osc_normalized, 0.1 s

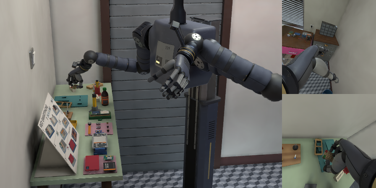R 298 -602 122, 4 -1 -100, 37 -93 2, 18, tips 17 23 107, 17 69 108, 6 44 73, -10 40 64, -21 39 58. L 444 409 465, 81 -19 -56, -25 -97 -2, 96, tips 15 12 123, 21 -106 124, 4 -106 125, -13 -107 122, -28 -104 102. Base. Camera 1118 1365 872, -51 -79 -35, -84 54 0

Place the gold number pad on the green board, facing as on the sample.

[0.050, 0.109, 0.011, -0.018, -0.043, -0.111, 0.65, 0.000, 0.000, 0.000, 0.000, 0.000, 0.000, 0.000, 0.000, 0.000, 0.000, 0.000, 0.000, 0.000, 0.000, 0.000, 0.000, 0.000, 0.000, 0.000, 0.000, 0.000, -1.00, 0.000, 0.000, 0.000, 0.000, 0.000, 0.000, 0.000, 0.000, 0.000, 0.000, 0.000, 0.000, 0.000, 0.000, 0.000, 0.000, 0.000, 0.000]
